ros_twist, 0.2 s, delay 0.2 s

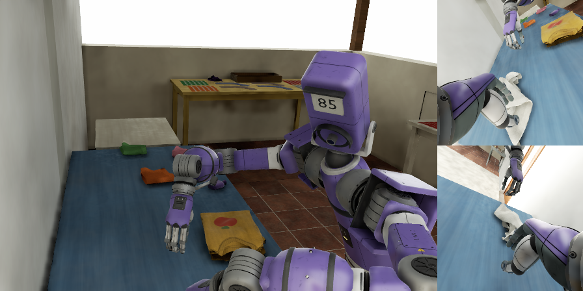R 506 -87 932, 0 0 -100, 42 91 0, 32, tips 15 23 124, 21 70 126, 4 70 125, -12 71 121. L 513 224 935, 0 -1 -100, -47 88 0, 33, tips 15 -23 124, 21 -71 125, 4 -71 125, -13 -72 121. Base. Camera 696 855 1560, -27 -91 -32, -96 27 5

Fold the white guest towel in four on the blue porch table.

right_twist: {linear: {x: 0.000, y: 0.000, z: 0.000}, angular: {x: 0.00, y: 0.00, z: 0.00}}
right_gripper: {position: 0.032}
right_thumb: {thumb_x: 0.000, thumb_y: 0.000, thumb_z: 0.000}
right_index: {index_x: 0.000, index_y: 0.000, index_z: 0.000}
right_middle: {middle_x: 0.000, middle_y: 0.000, middle_z: 0.000}
right_ring: {ring_x: 0.000, ring_y: 0.000, ring_z: 0.000}
left_twist: {linear: {x: 0.093, y: 0.020, z: -0.020}, angular: {x: 0.00, y: -0.02, z: -0.16}}
left_gripper: {position: 0.033}
left_thumb: {thumb_x: 0.000, thumb_y: 0.000, thumb_z: 0.000}
left_index: {index_x: 0.000, index_y: 0.000, index_z: 0.000}
left_middle: {middle_x: 0.000, middle_y: 0.000, middle_z: 0.000}
left_ring: {ring_x: 0.000, ring_y: 0.000, ring_z: 0.000}
cmd_vel: {linear: {x: 0.000, y: 0.000}, angular: {z: 0.00}}
